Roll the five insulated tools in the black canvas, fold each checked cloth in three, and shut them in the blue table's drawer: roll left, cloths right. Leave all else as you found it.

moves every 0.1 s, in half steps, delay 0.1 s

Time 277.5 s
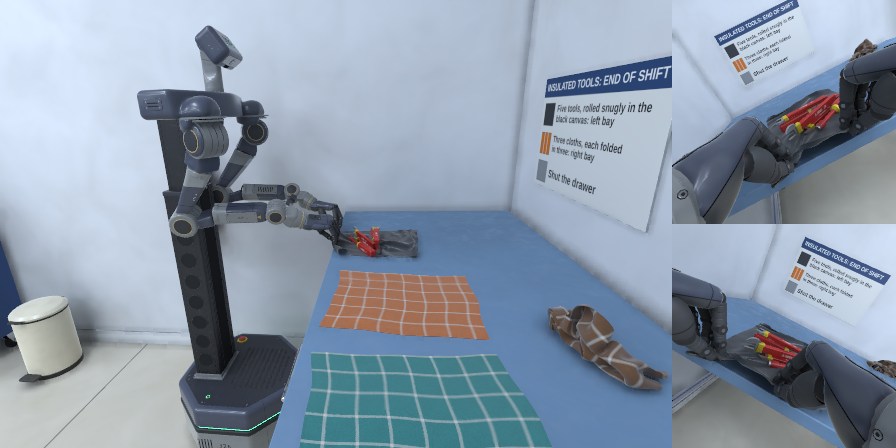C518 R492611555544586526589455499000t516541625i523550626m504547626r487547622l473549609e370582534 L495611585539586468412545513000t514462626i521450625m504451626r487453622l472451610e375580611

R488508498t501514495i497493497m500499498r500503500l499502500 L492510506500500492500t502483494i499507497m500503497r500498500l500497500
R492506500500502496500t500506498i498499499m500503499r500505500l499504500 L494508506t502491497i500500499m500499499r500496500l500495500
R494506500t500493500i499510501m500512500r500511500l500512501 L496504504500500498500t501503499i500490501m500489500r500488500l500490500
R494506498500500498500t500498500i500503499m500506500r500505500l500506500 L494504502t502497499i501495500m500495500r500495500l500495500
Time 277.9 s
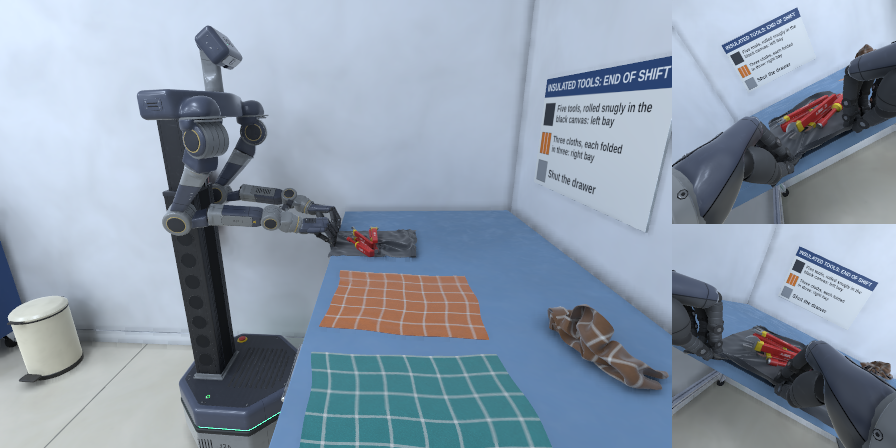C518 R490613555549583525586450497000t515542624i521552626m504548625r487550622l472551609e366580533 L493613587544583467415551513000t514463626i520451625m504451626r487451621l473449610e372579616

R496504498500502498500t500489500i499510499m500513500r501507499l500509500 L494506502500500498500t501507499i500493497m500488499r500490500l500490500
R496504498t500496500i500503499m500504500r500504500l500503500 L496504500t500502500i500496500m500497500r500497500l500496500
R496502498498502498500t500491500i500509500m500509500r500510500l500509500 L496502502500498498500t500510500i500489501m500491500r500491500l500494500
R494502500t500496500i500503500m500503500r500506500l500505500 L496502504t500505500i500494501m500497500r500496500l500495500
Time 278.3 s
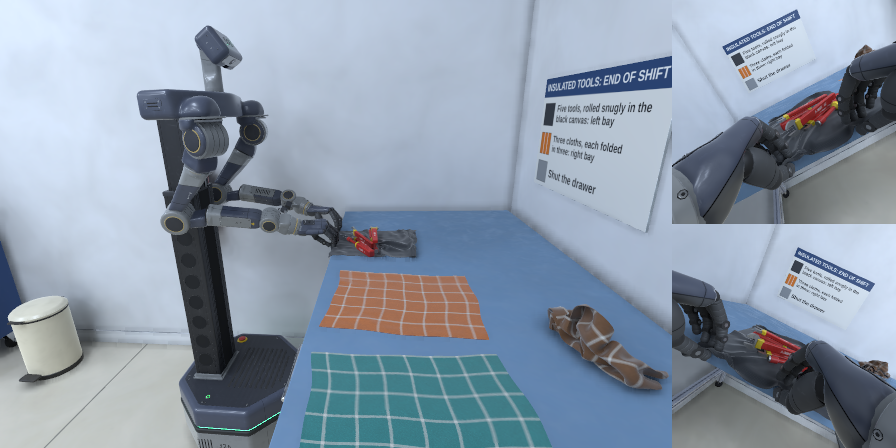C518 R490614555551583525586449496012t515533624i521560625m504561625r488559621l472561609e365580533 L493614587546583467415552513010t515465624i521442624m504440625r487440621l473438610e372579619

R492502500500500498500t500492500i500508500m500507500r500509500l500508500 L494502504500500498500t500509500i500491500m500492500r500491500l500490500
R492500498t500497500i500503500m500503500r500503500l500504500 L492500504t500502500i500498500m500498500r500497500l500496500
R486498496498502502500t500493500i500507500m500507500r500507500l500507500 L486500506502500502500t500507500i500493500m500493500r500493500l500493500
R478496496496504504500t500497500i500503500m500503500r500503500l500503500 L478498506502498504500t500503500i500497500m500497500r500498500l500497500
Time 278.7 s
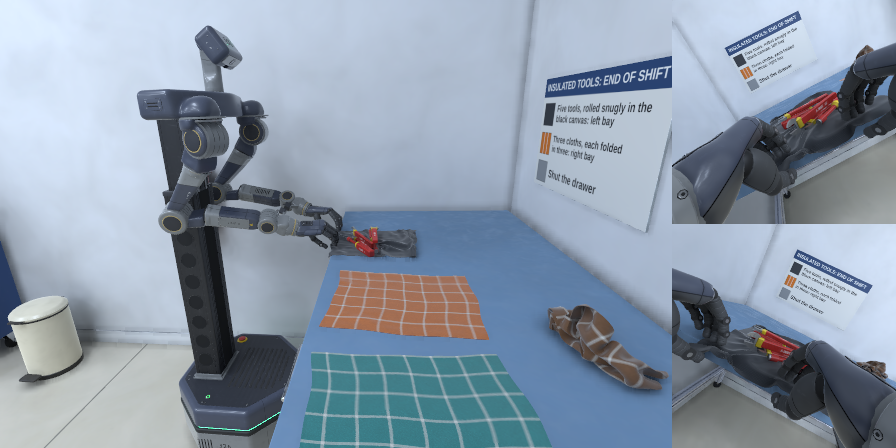C518 R488615554552582524585447497026t515527624i521567625m504567625r487568622l472570609e363579533 L492615588547582467416553512026t515473624i521433625m504433625r487432622l473430610e371578622

R472494496496504506500t500493500i500506500m500506500r500506500l500506500 L472494506502498506500t500507500i500493500m500493500r500493500l500493499
R470494496496502506500r500504500 L470492506504500506500t500505500
R480496496498500504500 L482496506
Re494498492 Ll500499500
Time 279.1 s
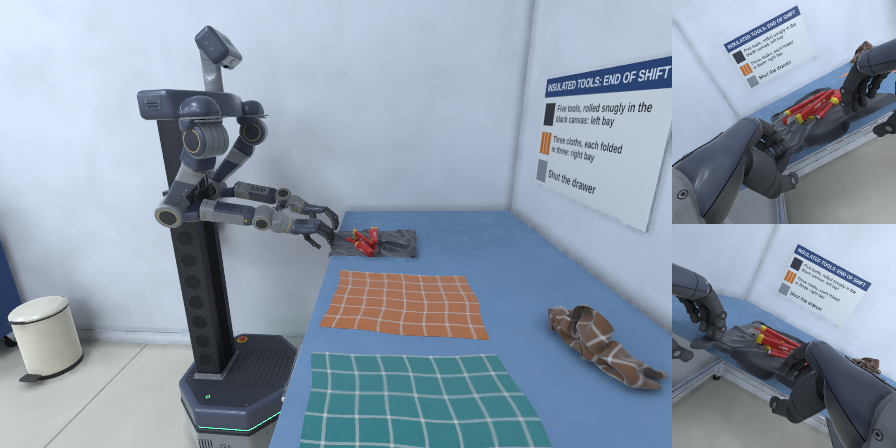C518 R483614553549585520587451496039t515520624i521574625m504574625r487574622l472576609e359574537 L486614590544585470414549513039t515480624i521426626m504426625r487426622l473424609e366574619

R498500498500500502500t500497500i500503500m500503500r500503500l500503500 L500500500500500502500t500503500i500497500m500497500r500497500l500497500
R498496496498502506500e500498502 L496496498502498504500t500503500
R494492494498502508500e498496512 L494492500504498508500
Re498496512 L494492502e500498480
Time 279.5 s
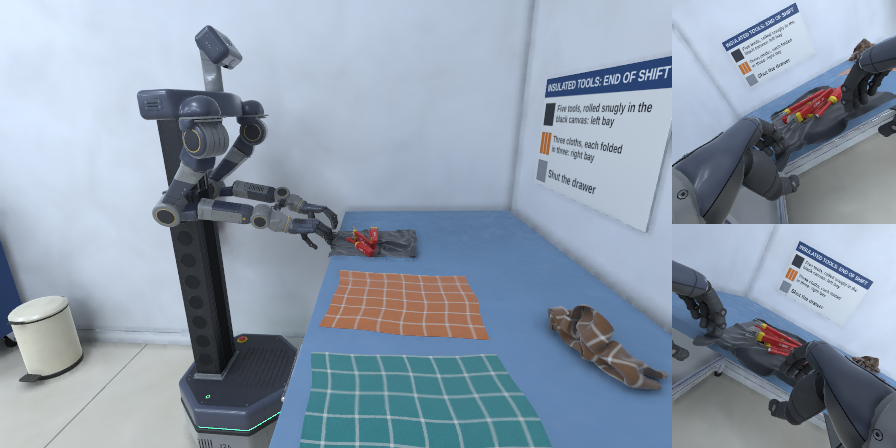C518 R482613553547586519588453496045t515517624i521577625m504577625r487577622l472579609e358574537 L485614590542586471413548513045t515483624i521423626m504423625r487422622l473420609e365573617

R498498498 Le500502512
R500498500 Le500502524
Re500502494
Re500504486
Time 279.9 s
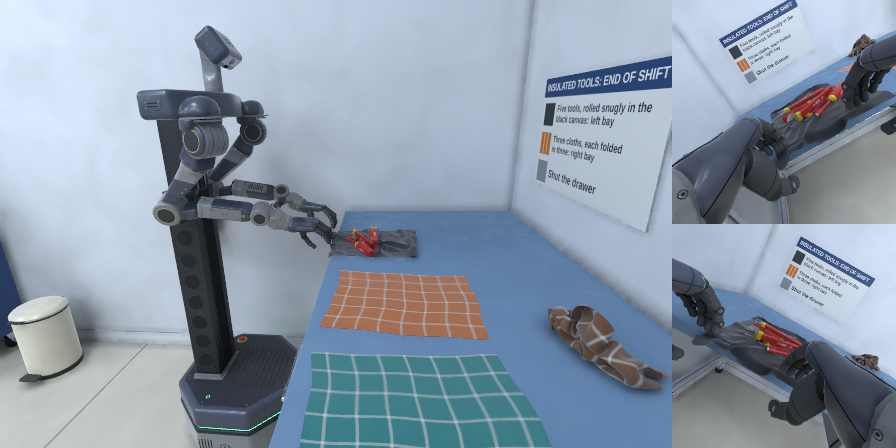C518 R481613552545587519589455496046t515516624i521577625m504577625r487578622l472580609e358573538 L484613590540587472412545513046t515484624i521423626m504422625r487422622l473420609e365573616

Rt500499500i500501500m500501500r500501500l500501500e502506484 L500500498t500501500i500499500m500499500l500499500
R500492496498502506500t500497500i500503500m500503500r500503500l500503500e506506494 L500492496500500506500t500503500i500498500m500498500r500498500l500498500
R502482492496502514500t501499500i500501500m500501500r500501500l500501500e512508510 L502482496502500512500t500501500i500499500m500499500r500499500l500499500
R504470488496502518500t501496500i500504500m500504500r500504500l500504500 L504470498504500516500t501504500i500496500m500496500r500496500l500497500e517508456
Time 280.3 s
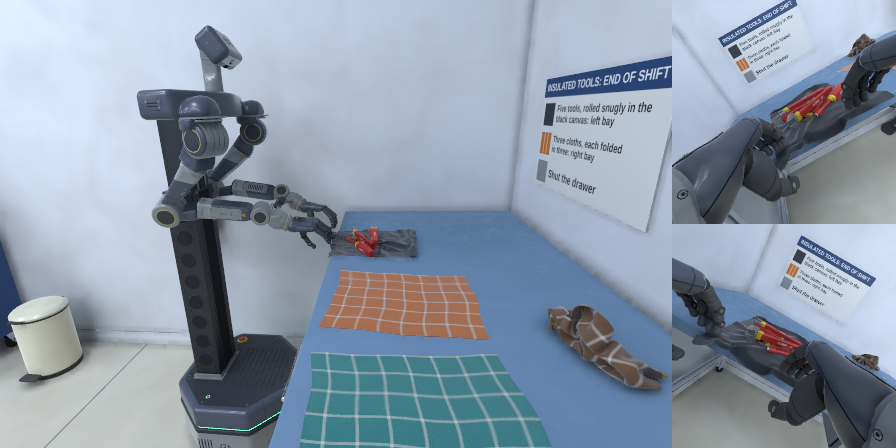C518 R481612552544588518590456496048t514515624i521578625m504579625r487579622l473581609e358574536 L484612590539588472411543513048t514485624i521422626m504421625r487421622l473419609e365573615

R506464488498502518500t500498500i500501500m500501500r500501500l500501500e528518506 L506464498504498518500t501501500i500499500m500499500r500499500l500499500e526516474
R506462488498502516500t500496500i500504500m500504500r500504500l500504500e532524496 L506464500504498516500t500504500i500496500m500496500r501496500l500496500e528520492
R506466490498502514500t500499500i500501500m500501500r500501500l500501500 L504466498504500514500t500501500i500499500m500499500r501499500l500499500e530524500
R504472492498500510500t500497500i500503500m500503500r500503500l500503500 L504470498502500510500t500503500i500497500m500497500r500497500l500498500
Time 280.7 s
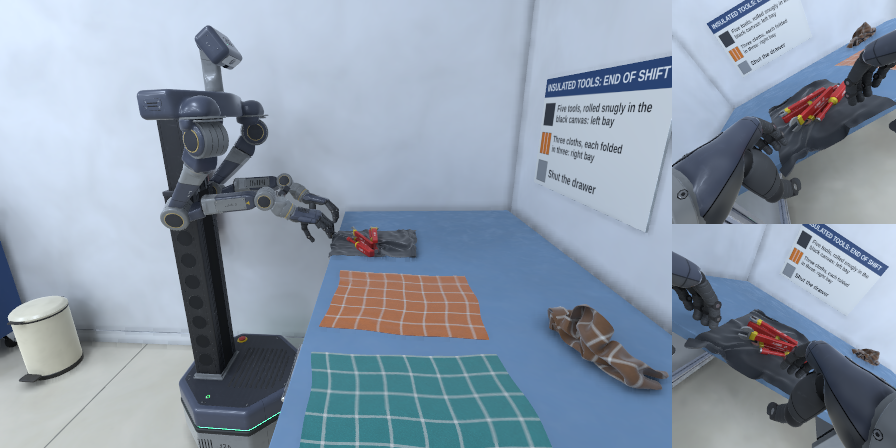C518 R482605549532593516595468495054t515512624i521581625m504581625r487582622l472584609e364578537 L485605590528593475406532514054t515487624i521419626m504419625r487418622l473416609e370576608

R502480494498500506500l500501500 L504478498502500506500l500498500
R502488498500500504500 L500488498502500504500t500502500
hold
R498498500500500500500
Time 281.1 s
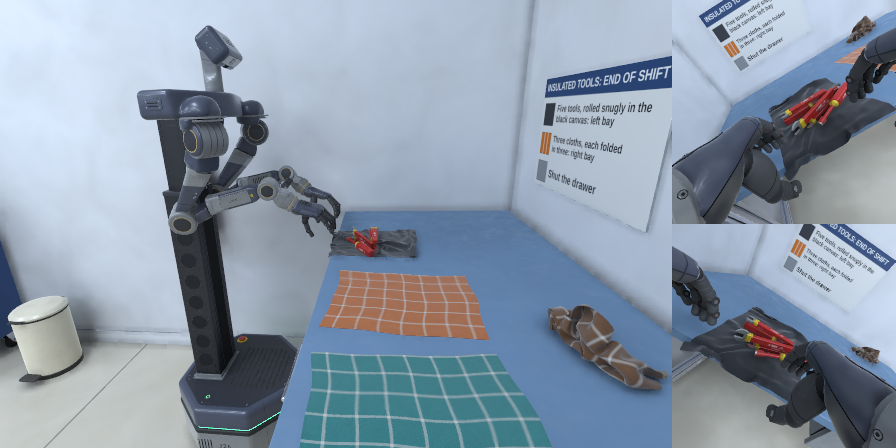C518 R482601548526595515596474495060t515510624i521584625m504584625r487584622l473587609e369581537 L486601589523595477404526514059t515490624i521416626m503416625r487416622l473413609e375580608

hold
hold
R504500496500498502500 L500500500
R510500492m500499500 L502500498l500501500
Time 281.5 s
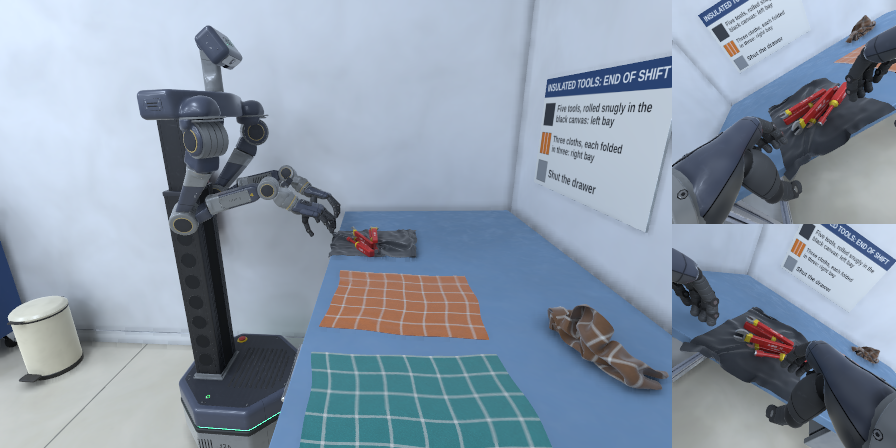C518 R482600548526595515596474495060t515509624i521584625m504584625r487585622l473587609e369581537 L486601589522595477404526514059t515490624i521416626m503416625r487416622l473413609e375580608

R518500484498494504500 L504500498
R524500476498492508500t500501500i500499500r500499500l500499500 L504498498502498500500t500499500i500501500m501501500r500501500
R534500468496490510500 L506498498
R540500464496486510500t500502500m500499500 L506496498504500498500l500501500
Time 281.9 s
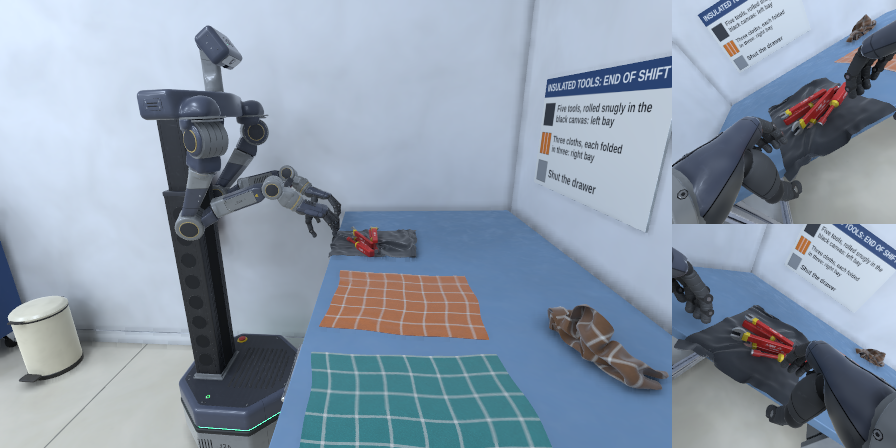C518 R486601545522596515597478499059t515509624i521584625m504584625r487584622l473586610e377586532 L486601589522595478404526514059t515490624i521416626m504416625r487416622l473414609e376580608

R542500462496486512500t500504500i500498500r500499500l500499500 L508498498504500498500t500496500i500502500m500501500r500501500
R542500462496486512500t500501500m500499500r500499500 L508498496t500499500i500501500l499501500
R544498461498486512500m500499500r500499500 L506498498504498500500t500497500i500502500m500501500r500501500
R544498461498486512500t500501500m500499500r500498500 L506496498t500499500i500501500m500502500r500501500l500501500
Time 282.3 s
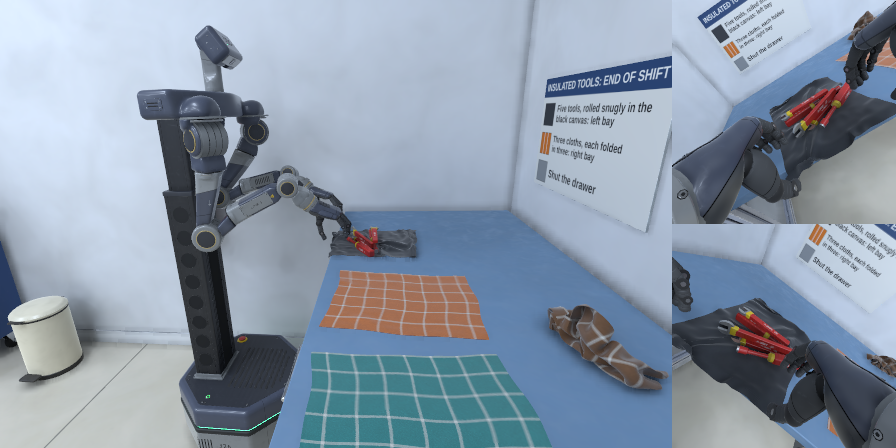C518 R495601536512598513599487510055t515512624i521582625m504583625r487583622l473585610e396592519 L488600588523595480405526514055t515488625i521418626m504417625r487417622l473415609e378581609

R542500462496486512500t500501500m500499500r500499500l500499500 L506496498504500500500t500500499r500501500
R542500462496486512500i500499500m500499500r500499500 L506498498t499500500i500501500r500501500l500501500
R542498464496486512500t500504500i500498500m500499500r500499500 L506498498502498498500t499500500r500501500
R542498464496488510500t500501500m500498500 L506498498504498498500t500499500m500501500r500502500l500501500
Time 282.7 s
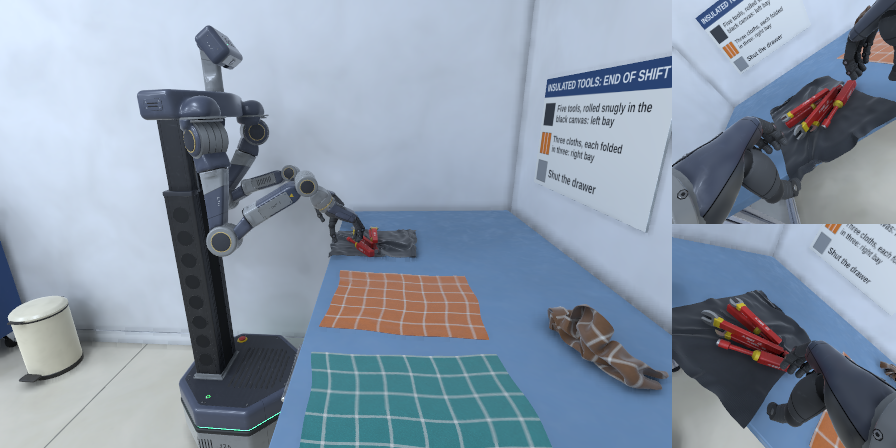C518 R504601527501599512598497521054t515513624i521581625m504582625r487582622l473584610e413590504 L490600588523596483404526514053t515487624i521419626m504419625r487418622l473416609e381583610

R542500462496488510500m500499500r500499500l500499500 L506498498
R542500462498486512500m500499500r500499500l499500500 L506498498502500500500i500501500m500501500l500501500
R538498466498488510500l500499500 L506498498502500500500
R532498472496490508500e544470467 L504498498504498500500
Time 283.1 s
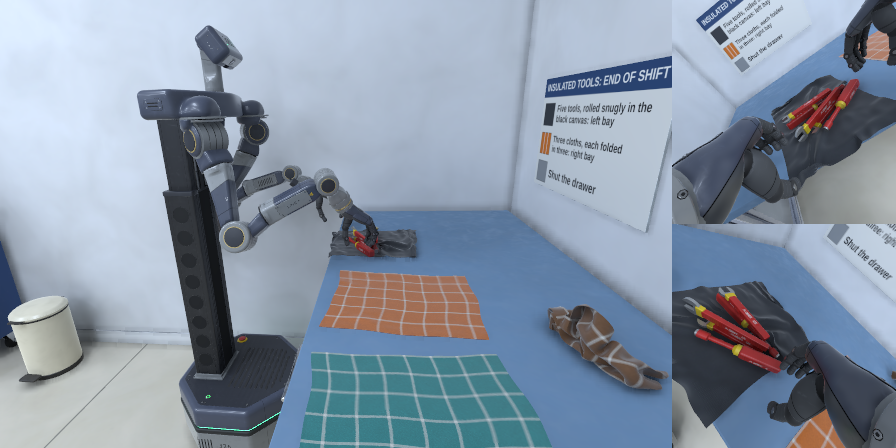C518 R513601519490599509595506531051t515514624i521580625m504580625r487581622l473583610e427585494 L492600587524596485404526514051t515486624i521420626m504420625r487420622l473417609e383584610

R524500480498492506500 L502498500
R516498486498494504500
R506498494 L500498500
R500498498
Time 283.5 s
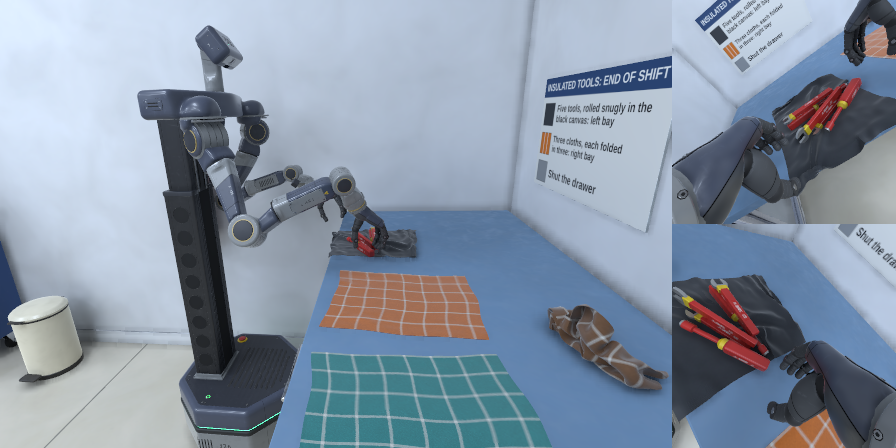C518 R519601514484599507592512537051t515514624i521580625m504580625r487581622l473582610e434579488 L493600587524596487404526514051t515486624i521420626m504420625r487420622l473417609e384585611

hold
hold
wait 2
R500500502
hold
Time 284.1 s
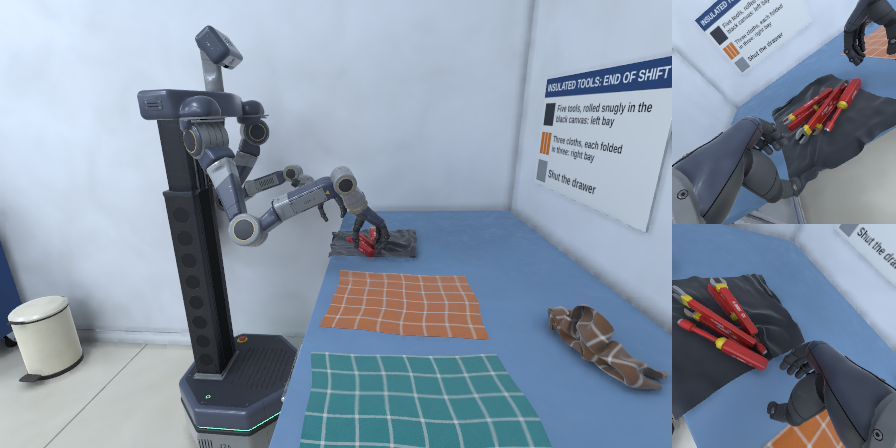C518 R519601513485599506592512537051t515514624i521580625m504580625r487581622l473582610e434579488 L493599587524596487404526514051t515486624i521420626m504420625r487420622l473417609e385585611

hold
R498504502
R496510502
R496516504
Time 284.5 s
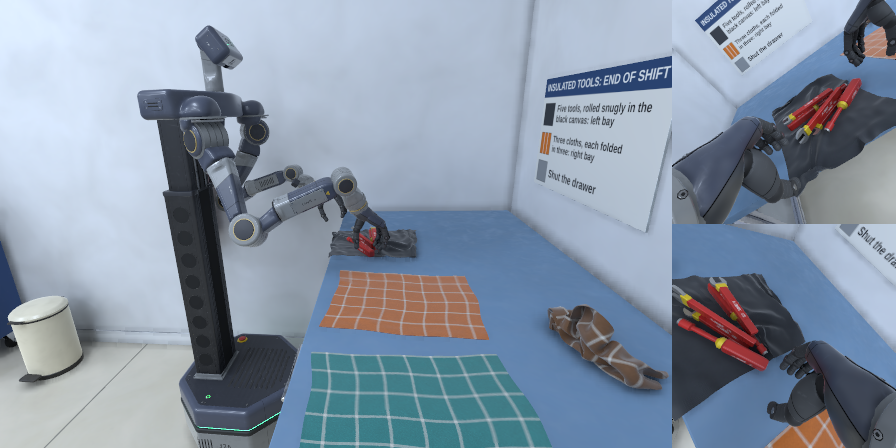C518 R520602513484599506592512537051t515514624i521580625m504580625r487581622l473582610e434579488 L493599587524596487404526514051t515486624i521420626m504420625r487420622l473417609e385585611

R496520504
R494524506
R494524506
R494522506
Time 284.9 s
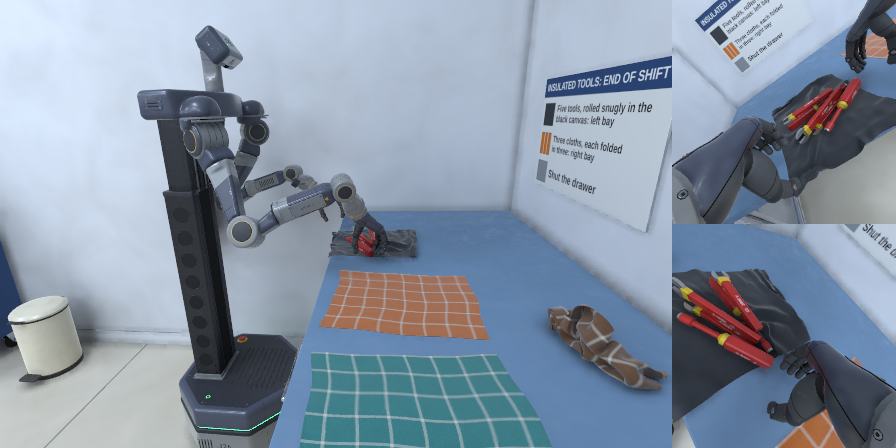C518 R519607514484599506592512537051t515514624i521580625m504580625r487580622l473582610e432581490 L493599587524596487404526514051t515486624i521420626m504420625r487420622l473417609e385585611

R494518508
R494514510
R494508510
R494502512
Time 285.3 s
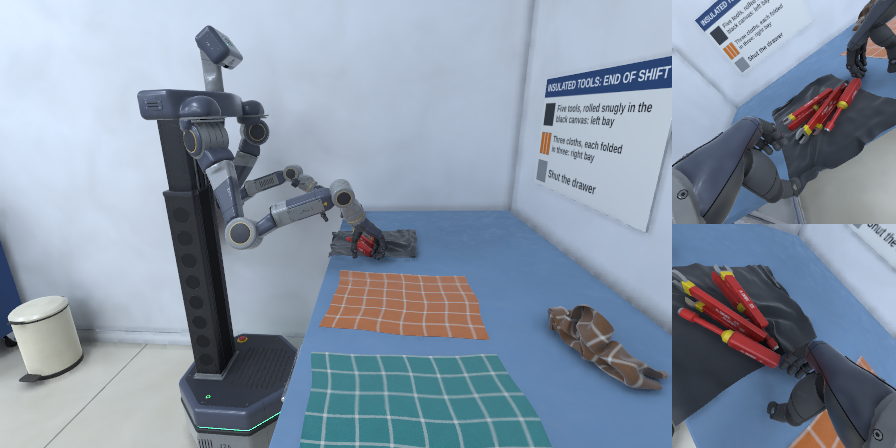C518 R518611516484599506592512537051t515514624i521580625m504580625r487580622l473582610e430582491 L493599587524596487404526514051t515486624i521420626m504420625r487420622l473417609e385585611

R492500516
R490498518
R490498518
R490498518
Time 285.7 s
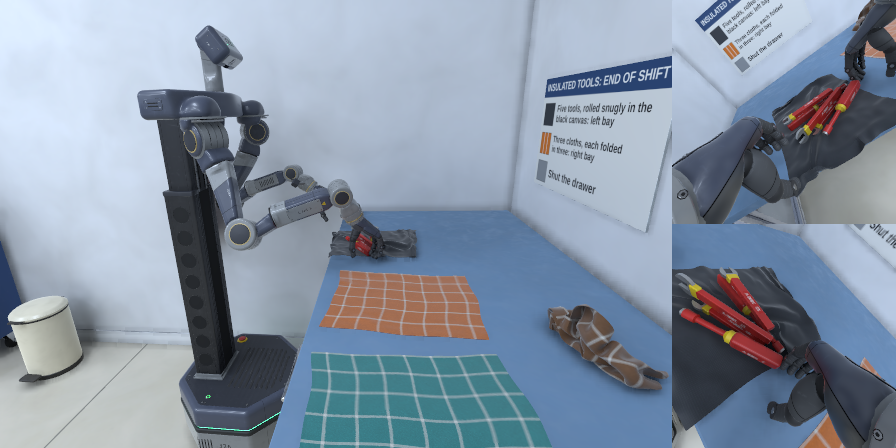C518 R517611519485599506592512537051t515514624i521580625m504580625r487580622l473582610e429583493 L493599587524596487404526514051t515486624i521420626m504420625r487420622l473417609e385585611

R490500518
R490500518
R490498516
R492498516
